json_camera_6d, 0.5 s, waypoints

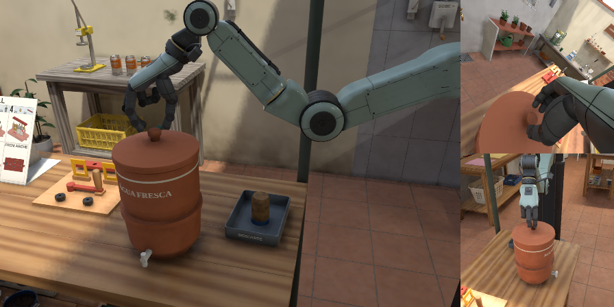R -180 -71 887, 1 89 45, -100 2 -1, 39, tips 19 27 148, 31 85 150, 8 84 149, -13 50 74. Camera 681, -1 -89 -45
{"arm": {"position": [-0.180, -0.071, 0.887], "rotation": [0.021, 0.447, -0.894, -1.000, 0.021, -0.013], "gripper": 0.039, "thumb": [0.019, 0.027, 0.148], "index": [0.031, 0.085, 0.150], "middle": [0.008, 0.084, 0.149], "ring": [-0.013, 0.050, 0.074]}}

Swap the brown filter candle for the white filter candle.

{"arm": {"position": [-0.155, -0.160, 0.908], "rotation": [0.021, 0.447, -0.894, -1.000, 0.022, -0.013], "gripper": 0.077, "thumb": [0.019, 0.007, 0.149], "index": [0.031, 0.104, 0.150], "middle": [0.008, 0.106, 0.150], "ring": [-0.013, 0.049, 0.079]}}
